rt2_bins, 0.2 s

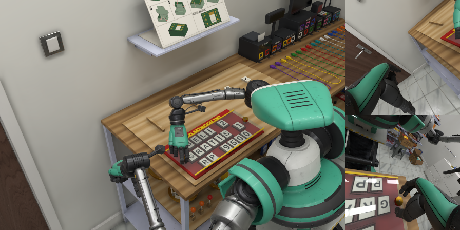R 453 138 901, 0 0 -100, -81 58 0, 39, tips 15 20 124, 23 74 125, 6 73 125, -9 40 66, -21 39 60. L 417 417 982, 0 1 -100, -100 1 0, 72, tips 15 12 123, 15 -106 124, 6 -44 74, -10 -40 66, -21 -39 60. Base. Camera -317 776 1898, 62 -48 -62, -64 -77 -5

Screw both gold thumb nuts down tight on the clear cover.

0 128 128 122 128 128 115 171 128 134 127 128 125 128 128 126 127 128 128 127 128 128 127 128 128 128 128 128 128 63 128 128 128 128 128 128 128 128 128 128 128 128 128 128 128 128 128 128
